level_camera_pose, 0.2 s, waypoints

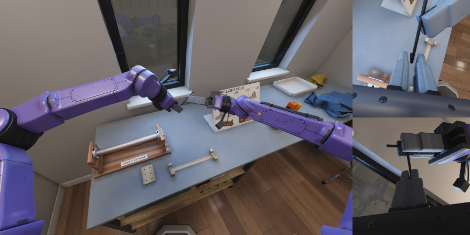R 61 326 433, -96 3 27, -22 -67 -71, 3. L 9 359 419, 54 77 33, 50 2 -87, 14. Base. Head 0 45. Camera 760, 0 71 71, 100 0 0
R515581358404503527478433429003 L502590355554577533550502413014 B500500500 E500500

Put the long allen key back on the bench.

R515581358404503527478433429000 L502590354554577533550502413014
